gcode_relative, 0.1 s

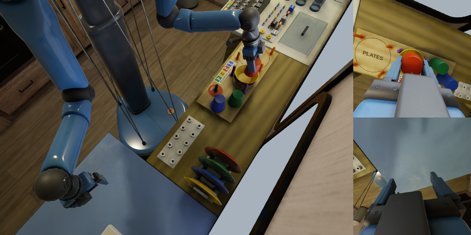R 399 -432 943, 0 0 -100, 0 -100 0, 94. L 419 394 920, 36 14 -92, 36 -93 0, 53. Base. Camera 644 -232 1671, -32 24 -91, 66 75 -3

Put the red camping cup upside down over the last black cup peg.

T2 G91 G1 X-10.1 Y-22.4 Z-0.5 A0.3 B0.0 C-2.2 S48.0
